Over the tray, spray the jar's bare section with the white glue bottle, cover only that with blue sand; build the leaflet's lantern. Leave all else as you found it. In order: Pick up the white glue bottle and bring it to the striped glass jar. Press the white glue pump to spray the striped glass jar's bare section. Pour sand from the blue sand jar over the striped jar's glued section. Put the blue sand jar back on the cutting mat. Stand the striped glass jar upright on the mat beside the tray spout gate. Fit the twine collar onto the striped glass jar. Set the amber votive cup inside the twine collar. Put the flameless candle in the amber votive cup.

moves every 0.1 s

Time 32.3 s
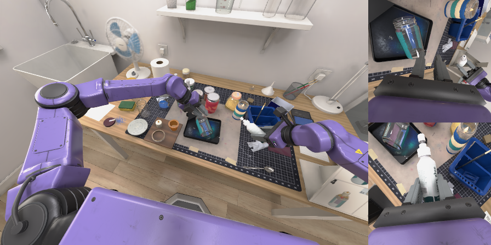C554 R580615322476581554575480563037e634567218 L526613348568573492571432485014e414561316 E512553

R471502512501487499500 L498485501493514485500
R469502512501486499500 L502487498494514485494
R468502512502486498500 L509491494494514485500
R467502512502486498500 L515494490494514485493
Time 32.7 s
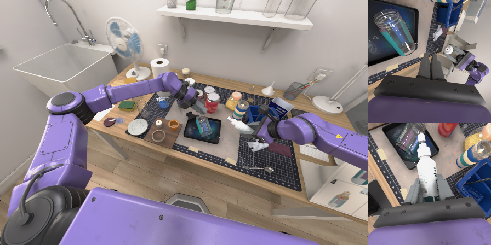C554 R568616327469581550562477575037e632553230 L527609347577557473554418480000e414570317 E512553

R467502512502486498500 L521498486493514485500
R469502511501487499500 L523500485494513486500
R479501507501491499500 L517501489496509490500
hold
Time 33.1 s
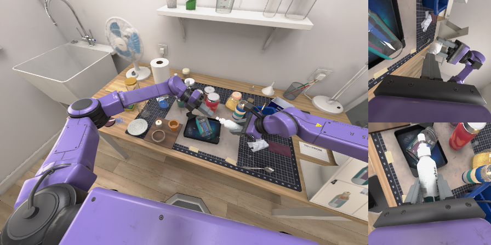C554 R558617330464581546549475583037e627546242 L534609343580542458537409480000e421578318 E512553

hold
L500500498
hold
hold
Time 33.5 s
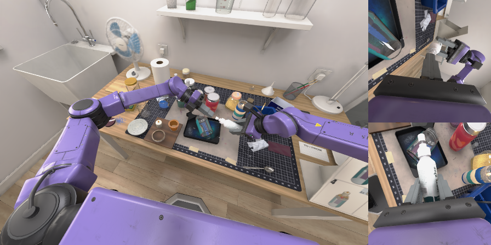C554 R558617330464581546549475583037e627546242 L534609342580542458537409480000e421579319 E512553

hold
R500499501
L500500500
hold
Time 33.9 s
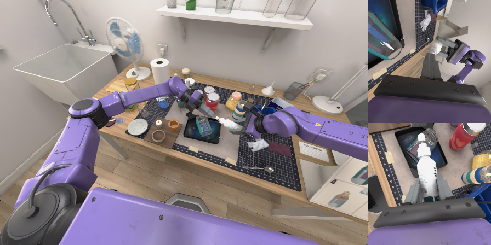C554 R558617331464581546549475583037e627546242 L534609343580542458537409480000e421579319 E512553

hold
hold
R501500500 L518504490
R502500500 L532507483
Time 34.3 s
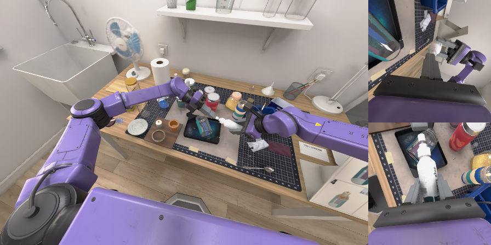C554 R558617331464581546549475583037e628546242 L538610341580542457537409480000e422579319 E512553

L525506487
R500498500 L504500497
R490496500 L483495503
R484495499 L468492507
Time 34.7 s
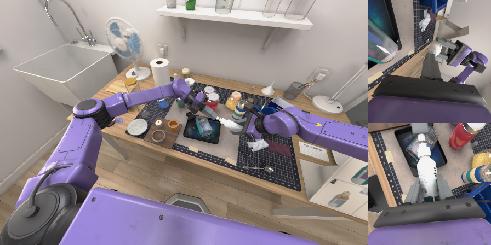C554 R558616330464581546549475583037e627546242 L537609340580542458537409480000e423579319 E512553

R481496498 L468494504
R482499496 L479498498
R488500496 L505503488
L523506484
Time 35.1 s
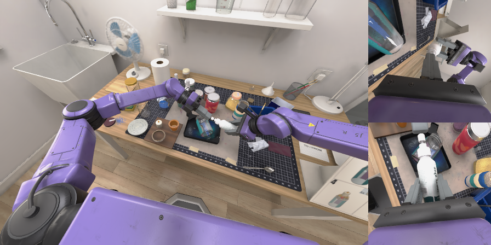C554 R553616329464581546549475583037e626543245 L533609339580542458537409480000e417579318 E512553

L519504489
R499498501501499501500 L503500498
R494497505 L486497507
R493498508 L476496515
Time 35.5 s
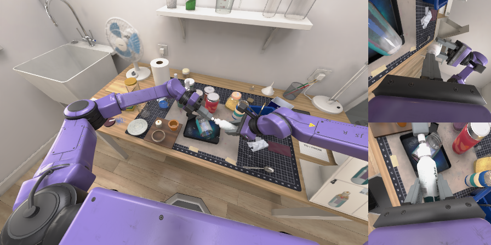C553 R552616330463581546549474583037e625544245 L531609340580542458537409480000e417579318 E512553

R495499510 L482497516
R498500510 L495499512
L517503498
L529506488
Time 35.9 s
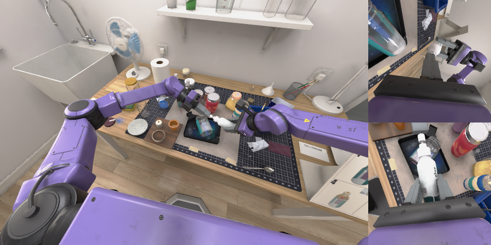C554 R552616333463581546549475583037e624543248 L532609342580542457537409480000e418579318 E512553

L519504490
R498498501 L503499497
R499497503 L492496506
R505498504 L488495512
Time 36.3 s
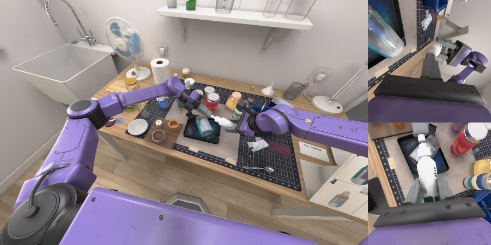C554 R553616333463581546549475583037e625543248 L532609343580542458537409480000e420579318 E512553

R513500505 L500498511
R518503504 L515502505
R514503502 L530506493
L534508486
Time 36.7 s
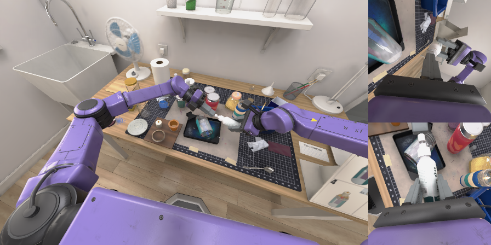C554 R558617334463581546549475583037e626546245 L538610344580542457537409480000e424579320 E512553

L520504490
R497498501 L502499498
R493498505 L486496507
R493499508 L477495515
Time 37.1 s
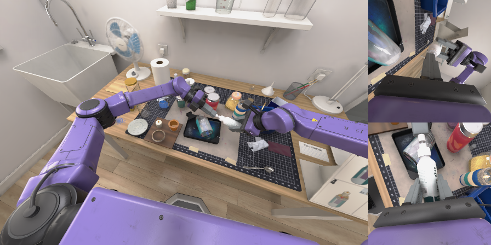C553 R558617335463581546549475583037e626546245 L537610345580542458537409480000e425580320 E512553

R495499510 L483497516
R498500509 L495499512
R499499506 L515503498
L528505488
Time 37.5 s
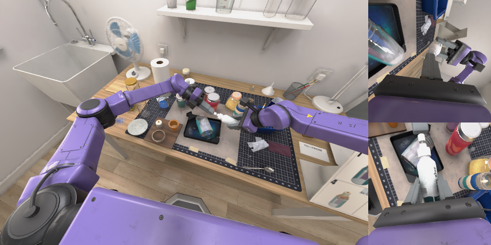C554 R557617338463581546549475583037e625545248 L537610347580542458537409480000e426579320 E512553

L519504490
R497498500 L502499497
R489496501 L482495503
R485496500 L468492507
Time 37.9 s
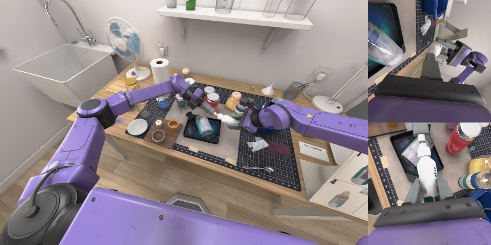C554 R556616338463581546549475583037e624545249 L535609348580542458537409479000e426580320 E512553

R482496498 L469494503
R483498496 L477497498
R488499496
hold
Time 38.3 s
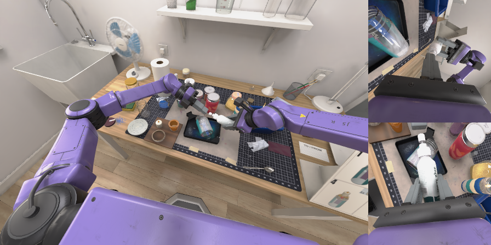C554 R551616337463581546549474583037e623542251 L528608348580542458537409480000e419579318 E512553

hold
hold
hold
L499500499
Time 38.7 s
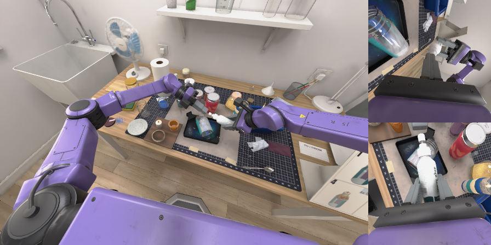C554 R551616336463581546549475583037e622542251 L528608347580542458537409480000e419579318 E512553

hold
L507502496
L522505489
R500499500500501499500 L525505487
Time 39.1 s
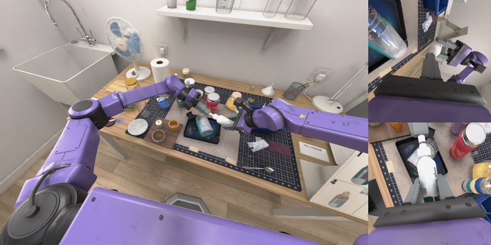C554 R551616336464581546549475583037e623542251 L532610346580542458537409480000e420579319 E512553

R500499500 L511502494
R495498503 L494497502
R493499506 L480495511
R494499509 L479495516
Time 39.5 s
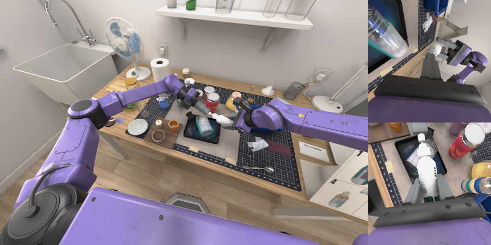C554 R550616337464581547550474583037e622542252 L529609348580542458537409479000e420579319 E512553

R498500510 L489498515
R499500508 L506502505
R500500504500500501500 L524505492
L525505488
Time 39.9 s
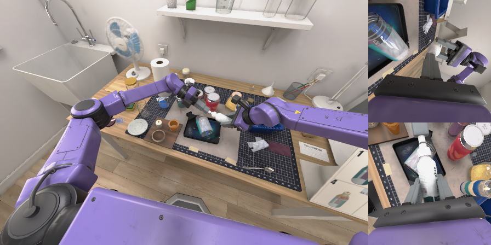C554 R550616340464581546550475583037e621542254 L531610349580542458537409480000e422579319 E512553

L511502494
R498497502 L497498501
R502497504 L488495509
R509499505 L493496512
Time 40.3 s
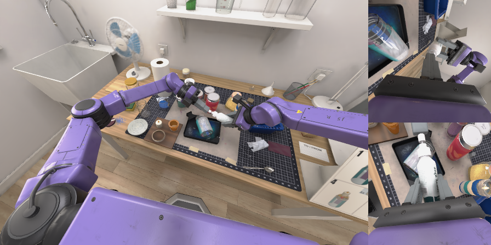C554 R552616340464581546550475583037e621542254 L530609351580542458537409480000e423579319 E512553

R517502504 L507500509
R517503503 L524505499
L535508488e521501504
R503501500 L528506487
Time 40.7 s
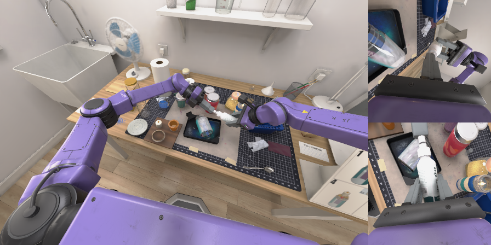C554 R557617341464581546550475583037e623545252 L538611350580542458537409480000e428580320 E512553

L510501494
R494498503 L493497502
R493499506 L480495512
R494499509 L479495516
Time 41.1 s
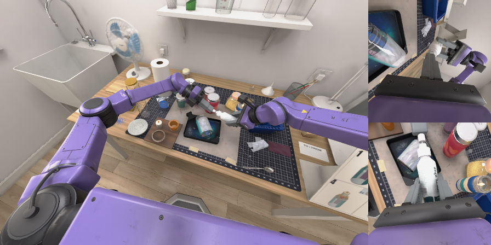C554 R556617342464581546550475583037e623545252 L534610353580542458537409480000e428579321 E512553

R497500510 L488498515
R498499508 L505501504
L524505492
L525505488
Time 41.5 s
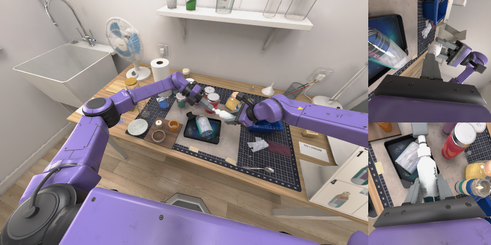C554 R556617345464581546550475583037e622544255 L537611354580542458537409480000e430579321 E512553

L511502494
R493497501 L492497500
R487496501 L473493506
R483496499 L467493506
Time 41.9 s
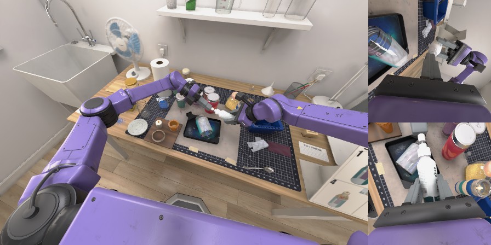C554 R554616345464581546550475583037e621544255 L532609355580542458537409480000e429579321 E512553

R481498496 L472496501
R485499495 L492501492
R492499497 L517505485
L523505486
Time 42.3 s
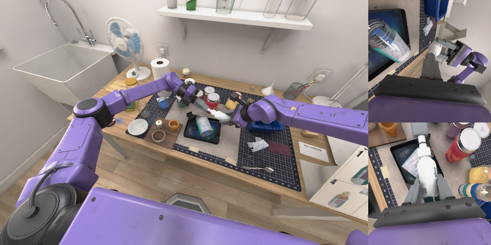C554 R550616343464581546550475583037e620542257 L531610353580542458537409480000e424579320 E512553

L511502494
L495498500
L481496507
L480496509
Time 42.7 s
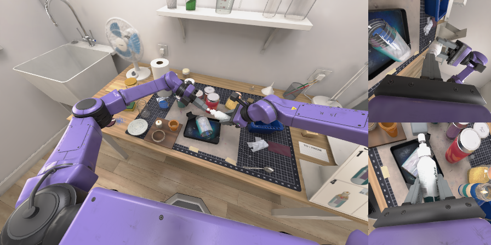C554 R549616344464581546550475583037e619542257 L528609354580542458537409480000e423579320 E512553

L489498506
L500499501
R501500499
hold
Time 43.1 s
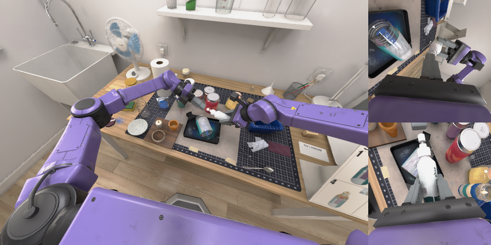C554 R549616343464581546550475583037e619542257 L526609355580542458537409480000e422578319 E512553

hold
hold
L500500499
R502500499500501500500 L497500501500499501500
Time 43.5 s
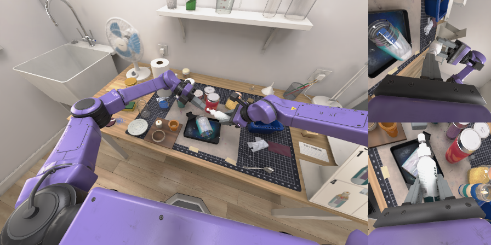C554 R549616343464581546550475583037e619542257 L526609355580542458537409480000e422578319 E512553

R513499494499507501500 L481498511504495504500
R524499489499514502500 L464497522509491508510
R528498486499519503500 L456497525512488510507
R525499486498521503500 L460499522513487511509
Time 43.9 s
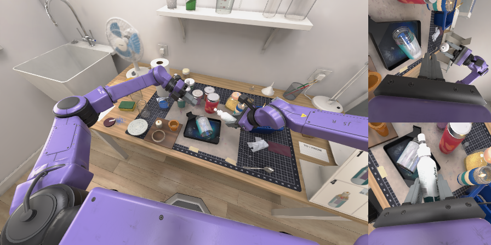C554 R557616340470580552565477573037e622542251 L514608362580554473548416475004e414574317 E512553

R520500489498521503500 L468504517513487511500
R514500492498521503500 L475507513513487511508
R509500493498521503500 L480509509513487511500
R506500493498521503500 L481509508513487511509
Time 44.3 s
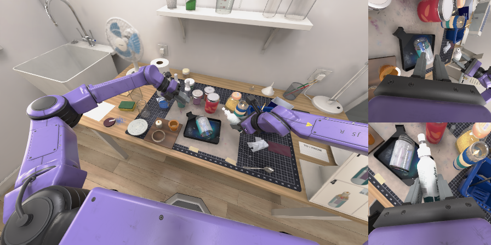C554 R562616336481581556583482553037e624541246 L505611367574568497564429471030e404569312 E512553

R506500493499520502500 L481509507513487511500
R506500493499520502500 L481508507512487511508
R506500493498521503500 L481508508512487511500
R505500493498521503500 L481508508513487511508
